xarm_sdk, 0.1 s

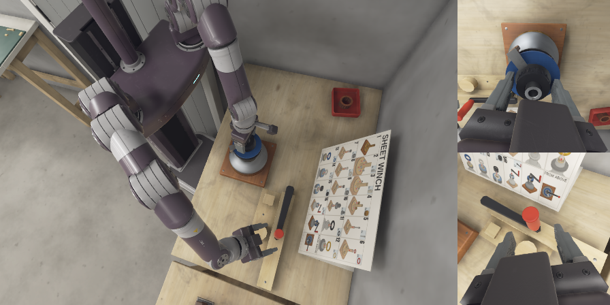R 613 -240 122, 44 55 -71, 79 -62 1, 70. L 391 -5 202, -1 0 -100, -7 100 0, 67. Base. Camera 619 -305 1033, -28 26 -92, 84 54 -11
right.set_servo_cartesian([613.0, -239.9, 122.2, 179.0, -44.6, 52.7])
right.set_gripper_position(636)
left.set_servo_cartesian([391.5, -4.8, 202.3, 179.7, -0.3, -175.9])
left.set_gripper_position(610)
base.move(0.0, 0.0, 0.0)

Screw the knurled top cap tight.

right.set_servo_cartesian([613.3, -239.9, 121.9, 179.0, -44.6, 52.7])
left.set_servo_cartesian([392.3, -4.4, 202.4, 179.7, -0.4, -145.4])
